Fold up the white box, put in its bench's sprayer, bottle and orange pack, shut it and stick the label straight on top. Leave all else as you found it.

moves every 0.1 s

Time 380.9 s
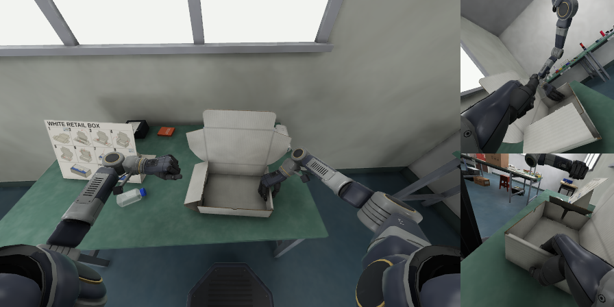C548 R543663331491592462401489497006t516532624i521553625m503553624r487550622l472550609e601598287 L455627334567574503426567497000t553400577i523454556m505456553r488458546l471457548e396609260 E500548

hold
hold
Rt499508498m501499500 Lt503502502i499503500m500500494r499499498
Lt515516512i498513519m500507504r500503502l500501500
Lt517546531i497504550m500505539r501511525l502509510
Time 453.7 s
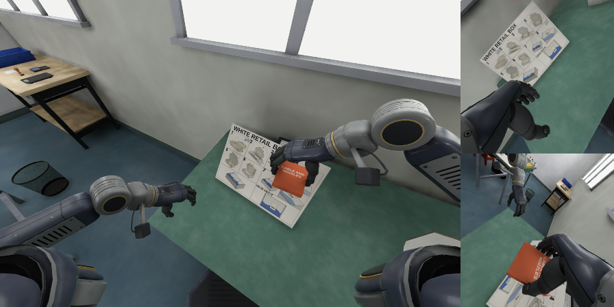C548 R543589311500600500411500546074t515498624i521587625m504587625r488587622l472590609e627564261 L459631305500600500418500442062t515492624i521415626m504415625r488415622l472413610e376575243 E500548

B493487490
Rt499515501 B489480485
B485473480
B481468475
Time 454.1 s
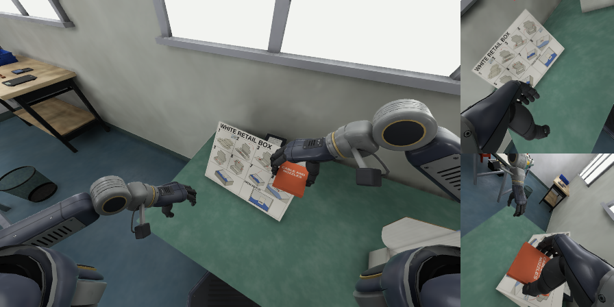C548 R543589311500600500411500546074t515498624i521586625m504587625r488587622l472590609e625564262 L459631305500600500418500442062t515492624i521415626m504415625r488415622l472413610e374575243 E500548

B477462471
B474458468
B472453465
B469450461
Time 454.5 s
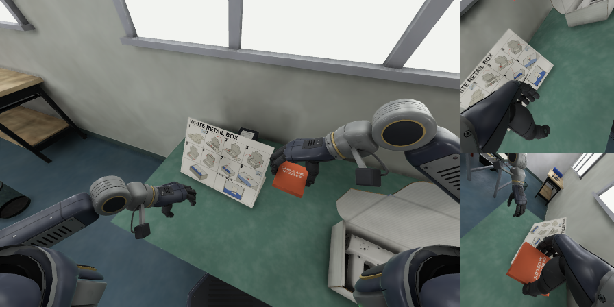C548 R543589311500600500411500546074t515498624i521586625m504587625r488587622l472590609e624564264 L459631305500600500418500442062t515492624i521415626m504415625r488415622l472413610e373575243 E500548

B467446458
B466444457
B465442456
B463442455
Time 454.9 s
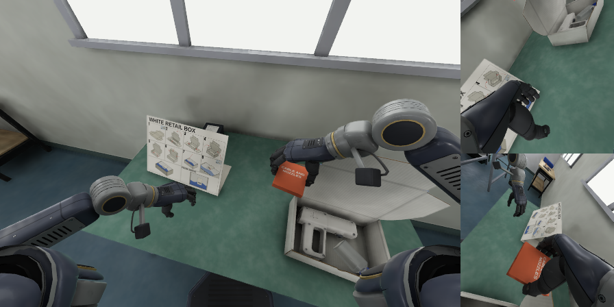C548 R543589311500600500411500546074t515498624i521586625m504587625r488587622l472590609e623564264 L459631305500600500418500442062t515492624i521415626m504415625r488415622l472413610e372575243 E500548

B463441454
B464442455
B465443456
B466445457
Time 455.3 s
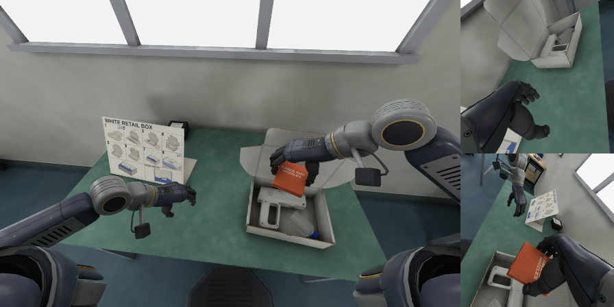C548 R542589311500600500411500546074t515498624i521586625m504587625r488587622l472590609e622565264 L458631305500600500418500442062t515492624i521415626m504415625r488415622l472413610e371575243 E500548

B468448459
B471451462
B473455466
B476460470
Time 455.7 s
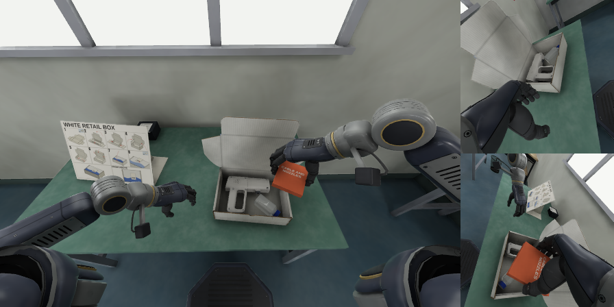C548 R542589312499600500411500546074t515498624i521586625m504587625r488587622l472590609e623565264 L458631306500600500418500442062t515492624i521415626m504415625r488415622l472413610e372576244 E500548

B479466473
B483471477
B487477482
B491483488
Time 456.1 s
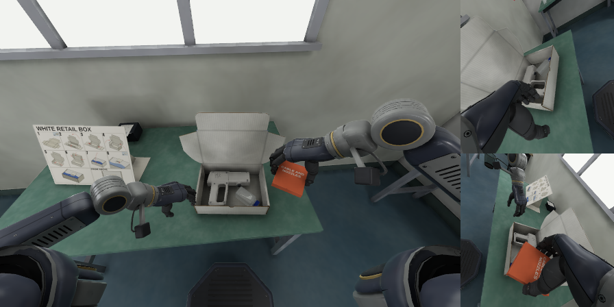C548 R542589312499600500411499546074t515498624i521586625m504587625r488587622l472590609e625565263 L458631306500600500418500442062t515492624i521415626m504415625r488415622l472413610e374576244 E500548

B494490493
R497499500500500499500
R497499499
hold
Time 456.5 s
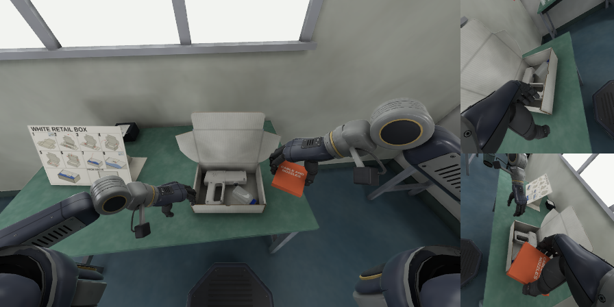C548 R542589312500600500411500546074t515498624i521586625m504587625r488587622l472590609e627564261 L459631306500600500419500442062t515492624i521415626m504415625r488415622l472413610e376576244 E500548

hold
hold
R499502499500499500500
R484513505500496500500
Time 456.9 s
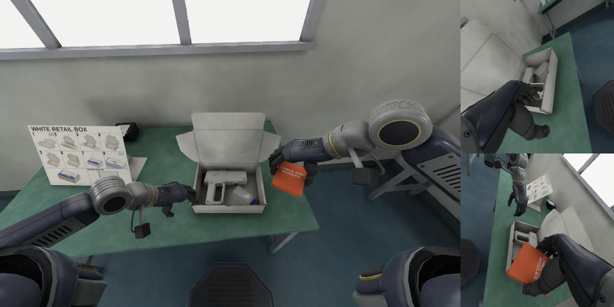C548 R541590312500600500411500545074t515498624i521586625m504587625r488587622l472590609e626564262 L459631306500600500418500442062t515492624i521415626m504415625r488415622l472413610e375576244 E500548

R468525512500493500500
R461530515500491500500
R460531515501490500500e479509542
R461531514501490500500e478509539
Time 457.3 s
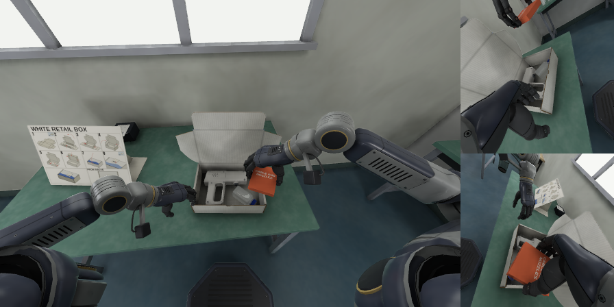C548 R525604319501600499405501532074t515498624i521586625m504587625r488587622l472590609e620568279 L459631305500600500418500442062t515492624i521415626m504415625r488415622l472413610e376576243 E500548

R462530513501491500500e475512537
R462530514501491501500e471514535
R462531515501490501500e469515532
R462531515500490500500e467515530
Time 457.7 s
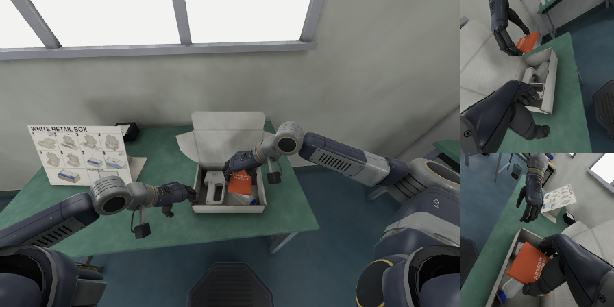C548 R508618326501600500402501518074t515498624i521586625m504587625r488587622l472590609e607574295 L459631305500600500418500442062t515492624i521415626m504415625r488415622l472413610e376576243 E500548

R462530514500491500500e465516527
R462530514501491501500e464516523
R463530514501491501500e463515520
R469526512501492500500
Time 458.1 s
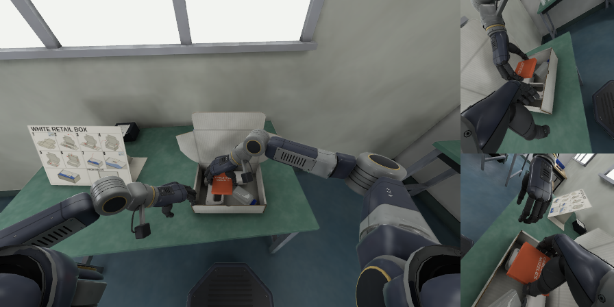C548 R491632332501600499400501504074t515498624i521586625m504587625r488587622l472590609e591580305 L459632305500600500418500442062t515492624i521415626m504415625r488415622l472413610e376576243 E500548

R476520509501494500500
R484512506501496501500
R491506503
hold
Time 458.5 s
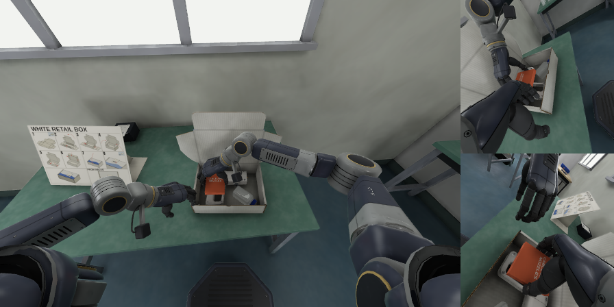C548 R484637334501600500400501499074t515498624i521586625m504587625r488587622l472590609e582584308 L459632305500600500418500442062t515492624i521415626m504415625r488415622l472413610e376576243 E500548

hold
R501499499
hold
R501502499
R501514500
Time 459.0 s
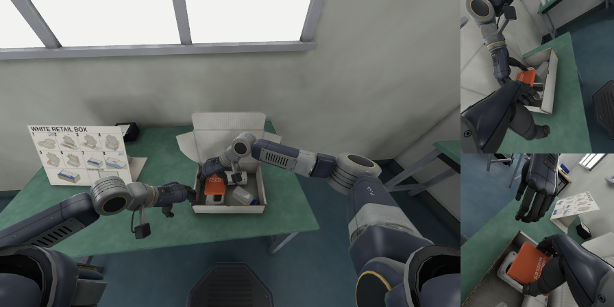C548 R484637335500600500400500499074t515498624i521586625m504587625r488587622l472590609e582584308 L459632305500600500418500442062t515492624i521415626m504415625r488415622l472413610e376576243 E500548

R502526500e497512497
R502529499e497512496
R501525499
R501518499
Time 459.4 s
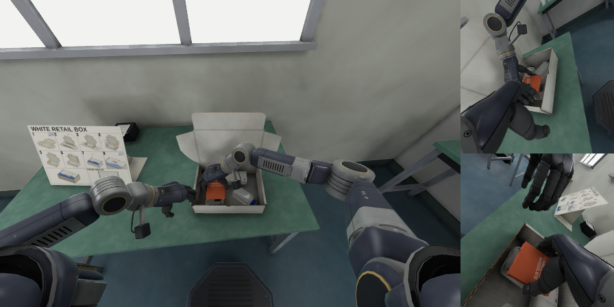C548 R485649335500600500400500499074t515498624i521586625m504587625r488587622l472590609e581590306 L459632305500600500418500442062t515492624i521415626m504415625r488415622l472413610e376576243 E500548

R501513499
R500510499
R500509499t499511501i500493500m500496500
R501505499t500504500i500498500m500499500r500499500
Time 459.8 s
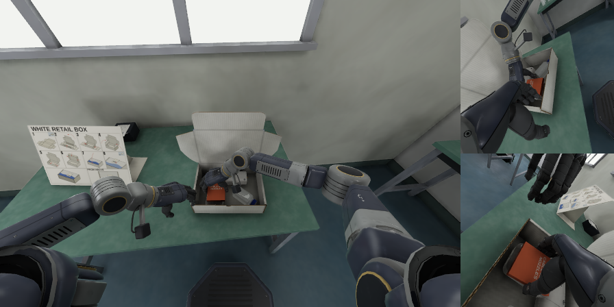C548 R485654335500600500400500499074t515498624i521586625m504587625r488587622l472590609e580593305 L459632305500600500418500442062t515492624i521415626m504415625r488415622l472413610e376576243 E500548

R501501499t500499500i500501500m500501500r500501500l500501500
Rt500498500i500502500m500502500r500503500l500502499
Rt500498500i500503500m500504500r500504500l500504499
Rt500497500i500504500m500504500r500505500l500505498
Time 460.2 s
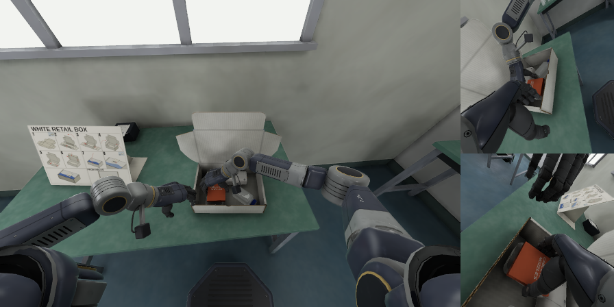C548 R485655335500600500400500499080t515495624i521589625m504589625r488590622l473590609e580593305 L459632305500600500418500442062t515492624i521415626m504415625r488415622l472413610e376576243 E500548

Rt500493499i500513500m500513500r500511500l500508496
Rt500495499i500512500l499509496
Rt500499500r500508500
Rt500502501l500503499
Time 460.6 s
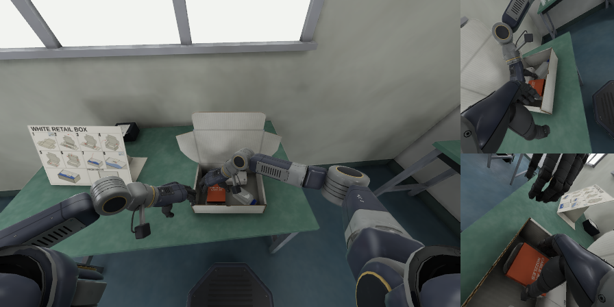C548 R485655335500600500400500499096t515489623i521602625m504602625r488601622l472601604e580593305 L459632305500600500418500442062t515492624i521415626m504415625r488415622l472413610e376576243 E500548

Rl500501500
hold
hold
hold
L498495508503507501500t500495500i500505500m500505500r500505500l500504500
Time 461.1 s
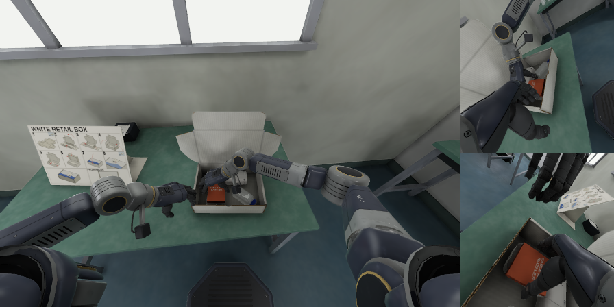C548 R485655335500600500400500499096t515491624i521602625m504602625r488603622l472600604e580593305 L459632305500600500418500442062t515492624i521415626m504415625r488415622l472413610e376576243 E500548

L496490516506514502500
L495489519507516502500t500499500i500500499m499500500
L495489519507516502500t500494500i500502500m500501500r500501500
L494488519507516502500t500499500i500501500
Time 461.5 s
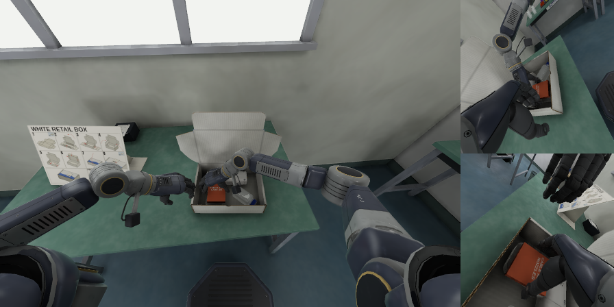C548 R485655335500600500400500499096t515491624i521602625m504602625r488603622l472600604e580593305 L456627314499599510407503462055t515488625i521418625m504417625r488419622l472417610e375572249 E500548

L494488518507517502500t500495500i500504500m500502500
L495489518507517502500t500501500i500501500
L495489519507516502500
L494489519507516502500i500499500e502499516
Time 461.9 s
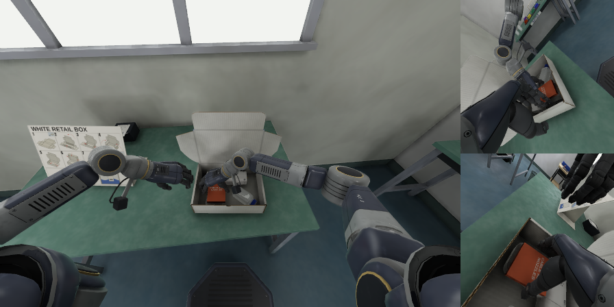C548 R485655335500600500400500499096t515491624i521602625m504602625r488603622l472600604e580593305 L454622323500598521401502487051t515486625i521421625m504419625r488419622l472417610e376573255 E500548

L494489519508516502500
L495489519508516502500
L495489518507516503500
L494489518507516503500
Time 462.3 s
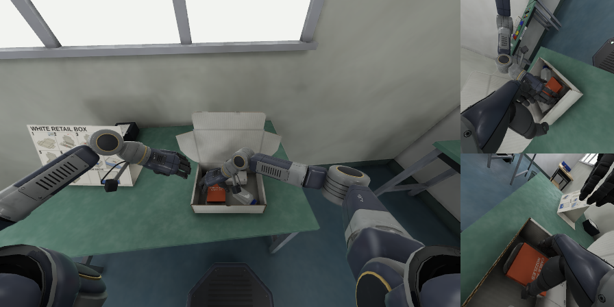C548 R485654335500600500400500499096t515491624i521602625m504602625r488603622l472600604e580593305 L451617332503595531401499512052t515486624i521420625m504419625r488419622l472417610e378573262 E500548

L494489519507517502500
L494489519507517502500e506496520
L494489519507516502500e506493520
L495489519507516502500e507495520
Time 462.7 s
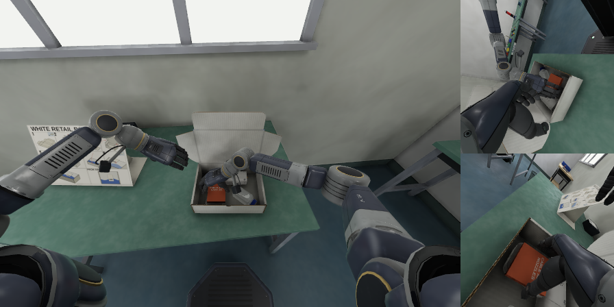C548 R485654335500600500400500499096t515491624i521602625m504602625r488603622l472600604e580593305 L448612341510591540407494537052t515486624i521420625m504419625r488419622l472417610e380572270 E500548

L495488519507516502500e508494521
L494488519507516503500
L494489519507516503500
L494489519508516502500
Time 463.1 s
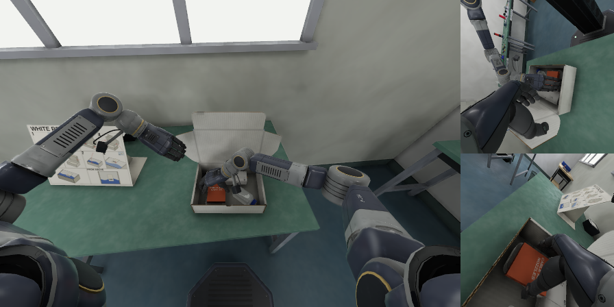C548 R485654335500600500400500499096t515491624i521602625m504602625r488603622l472600604e580593305 L445607351518587545420486558052t515486624i521420625m504419625r488419622l472417610e384569278 E500548

L494489519508516502500
L494489519507516502500
L494489519507516503500e513489521
L494489520507516503500e513485519
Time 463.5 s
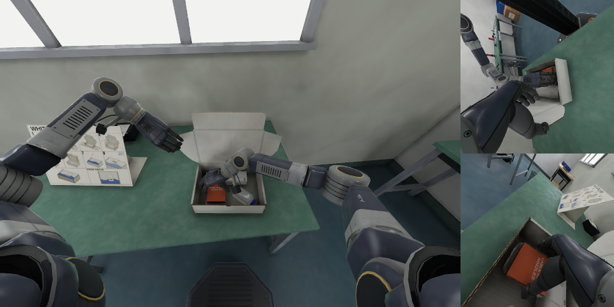C548 R485654335500600500400500499096t515491624i521602625m504602625r488603622l472600604e580593305 L442602360527583549437477574052t515486624i521420625m504419625r488419622l472417610e388566287 E500548

L494489520507516502500
L494488519507516502500
R501496499 L495489518507515502500
R501481499e502489505 L497493510505509502500
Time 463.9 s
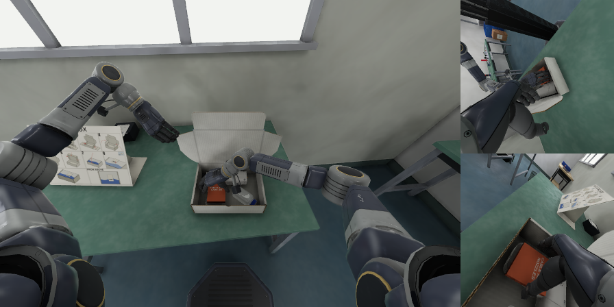C548 R485654335500600500400500499096t515491624i521602625m504602625r488603622l472600604e580592305 L440598369538578550457467584052t515486624i521420625m504419625r488419622l472417610e395561295 E500548

R501464499e504481508 L500497502
R501456499500499500500e504478508 L501499499500500500500
R500454498501498500500t500505500i500498500m500496500r500496500l500496502e503477508
R500451499502497500500t500513500i500490500m500488500r500489500l500489505e502476508
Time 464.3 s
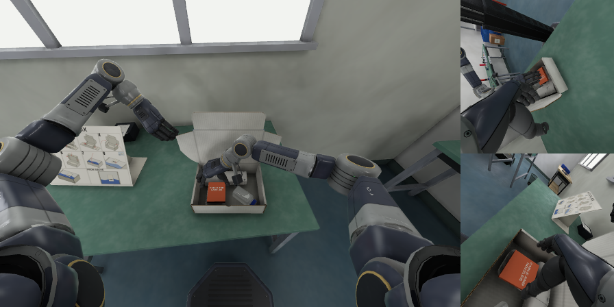C548 R485636335500600501400500497094t515493624i521601626m504601625r488602622l472599605e582583309 L439597370538578550459466585052t515486624i521420625m504419625r488419622l472417610e396560296 E500548

R501448499502496500500t500512500i500489500m500488500r500489500l500489504e502476507
R501446499503495500500t500511500i500490500m500488500r500489500l500489502e500474507
R501445498503494500500t500511500i500490500m500488500r500489500e498473507
R502445498503494500500t500506500i500490500m500495500r500495500l500496500e497473506
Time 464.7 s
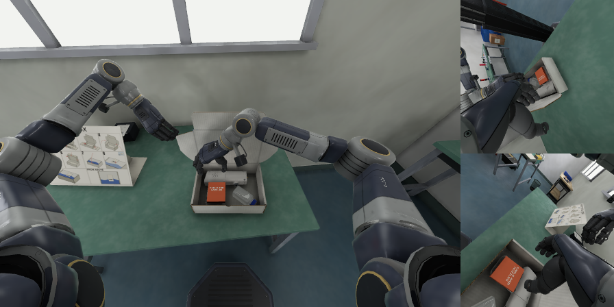C548 R485612334500600506401500490063t515508624i521587626m504585625r488587622l472585609e583571311 L439597370538578550459466585052t515486624i521420625m504419625r488419622l472417610e396560296 E500548

R504446500504494500500t500505500i500497500m500495500r500495500e499473504
R513450504505492500500t500499500m500499500r500497500e503476501
R524457509506489500500t500504500i500499500m500498500e507483498
R536470514508486501500t500502500i500497500e516492493
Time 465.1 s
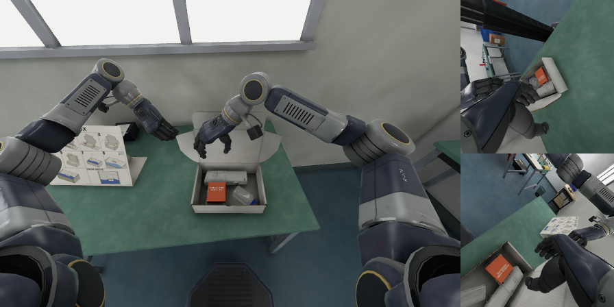C548 R490590337499599513403502477056t515512624i521583626m504581625r488582622l472583609e585560312 L440597370538578550459466585052t515486624i521420625m504419625r488419622l472417610e396560296 E500548

R545484518509485501500t500504500i500499500m500498500
R550494520510485500500t501509499i500496499m500497499
R551499520510485500500t500499500i500499500m501500500
R551500521509485500500t500497500m500501500e518507488
